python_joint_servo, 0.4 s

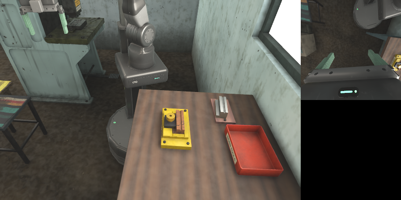R joints 58 17 78 0 85 -48, 231 -404 287, 0 0 -100, 19 98 0, 110. Torso joints 437. Camera 1046 -267 568, -73 24 -65, 31 95 0
arm.servo_j([1.019, 0.297, 1.364, -0.001, 1.482, -0.831])
arm.gripper.move(0.110)
torso.move(0.437)

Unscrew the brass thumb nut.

arm.servo_j([0.809, 0.261, 1.486, -0.003, 1.398, -0.325])
arm.gripper.move(0.050)
